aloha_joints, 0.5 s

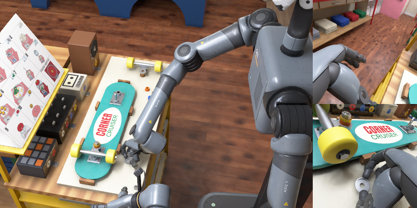R joints 64 11 -88 58 -144 77 -40, 561 25 22, 20 17 -96, 51 -86 -5, 12, tips 17 26 108, 26 65 109, 6 44 69, -13 41 62. L joints -3 36 4 97 -136 45 -124, 590 289 165, 38 -61 -69, -76 -63 14, 96, tips 17 13 122, 29 -106 123, 6 -107 125, -18 -107 121. Torso joints 778. Camera 410 936 1313, 3 -69 -72, -100 -6 1
[-0.046, 0.628, 0.061, 1.690, -2.367, 0.786, -2.164, 1.00, 0.017, 0.013, 0.122, 0.029, -0.106, 0.123, 0.006, -0.107, 0.125, -0.018, -0.107, 0.121, 1.119, 0.186, -1.538, 1.005, -2.508, 1.345, -0.692, 0.12, 0.017, 0.026, 0.108, 0.026, 0.065, 0.109, 0.006, 0.044, 0.069, -0.013, 0.041, 0.062, 0.778]

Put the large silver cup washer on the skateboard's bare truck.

[-0.045, 0.628, 0.061, 1.692, -2.370, 0.788, -2.162, 1.00, 0.017, 0.013, 0.122, 0.029, -0.106, 0.124, 0.006, -0.107, 0.125, -0.018, -0.107, 0.121, 1.184, 0.440, -1.538, 1.285, -2.441, 1.386, -0.698, 0.00, 0.018, 0.030, 0.106, 0.025, 0.058, 0.107, 0.006, 0.044, 0.065, -0.013, 0.042, 0.058, 0.778]
